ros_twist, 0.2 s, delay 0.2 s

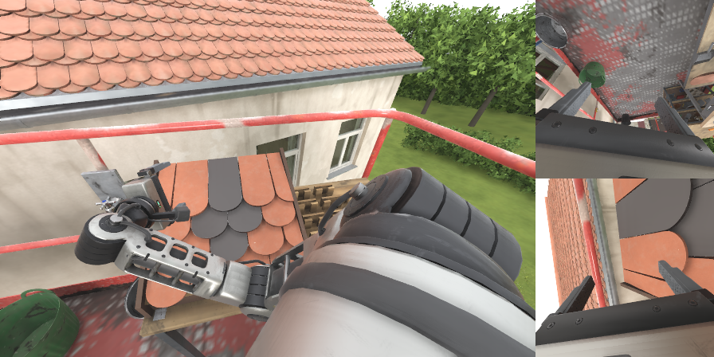R 513 -211 286, 58 -76 -30, -32 13 -94, 110. L 365 425 402, 29 25 -93, -36 92 13, 110. Base. Head -53 37. Camera 92 -70 592, 48 -64 -61, -80 -60 0

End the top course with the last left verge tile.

right_twist: {linear: {x: -0.082, y: -0.026, z: 0.133}, angular: {x: 0.03, y: -0.11, z: 0.02}}
right_gripper: {position: 0.110}
left_twist: {linear: {x: 0.000, y: 0.000, z: 0.000}, angular: {x: 0.00, y: 0.00, z: 0.00}}
left_gripper: {position: 0.110}
cmd_vel: {linear: {x: 0.000, y: 0.000}, angular: {z: 0.00}}
head: {pan: 0.00, tilt: 0.00}
